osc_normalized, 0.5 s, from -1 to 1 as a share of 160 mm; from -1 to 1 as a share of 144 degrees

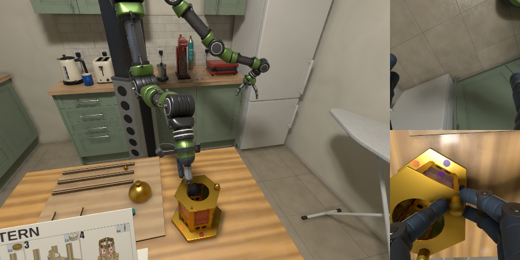R 441 -566 1021, 0 0 -100, -55 84 0, 13, tips 0 -16 145, 12 14 146, -12 14 147. L 567 399 953, 0 0 -100, -100 0 0, 126, tips 0 75 145, 12 -74 147, -12 -74 147. Base. Camera 601 -964 1484, -26 80 -54, 95 31 1

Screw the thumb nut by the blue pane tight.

[-0.012, 0.004, -0.004, 0.000, 0.001, -0.380, 1.00, 0.000, 0.095, -0.032, 0.000, -0.043, -0.019, 0.000, -0.045, -0.019, 0.002, 0.000, -0.001, 0.000, 0.000, 0.000, -1.00, 0.000, 0.000, 0.000, 0.000, 0.000, 0.000, 0.000, 0.000, 0.000, 0.000, 0.000, 0.000]
